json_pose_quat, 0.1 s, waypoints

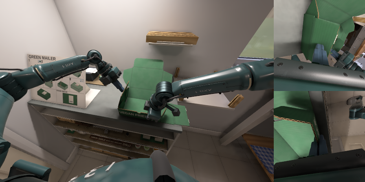R 412 15 46, 15 21 -97, -99 0 -16, 2. L 500 183 131, 1 -57 -82, 0 -82 57, 0. Base. Head 12 40. Camera 113 17 461, 75 16 -64, 20 -98 0
{"right": {"position": [0.412, 0.015, 0.046], "rotation": [0.129, -0.706, 0.697, 0.018], "gripper": 0.002}, "left": {"position": [0.500, 0.183, 0.131], "rotation": [0.299, 0.954, 0.002, 0.003], "gripper": 0.000}, "base": [0.000, 0.000, 0.000], "head": [0.203, 0.692]}

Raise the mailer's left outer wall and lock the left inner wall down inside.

{"right": {"position": [0.417, 0.016, 0.047], "rotation": [0.085, -0.704, 0.703, 0.055], "gripper": 0.000}, "left": {"position": [0.500, 0.216, 0.127], "rotation": [0.300, 0.954, 0.002, 0.002]}, "base": [0.000, 0.000, -0.001], "head": [0.200, 0.691]}
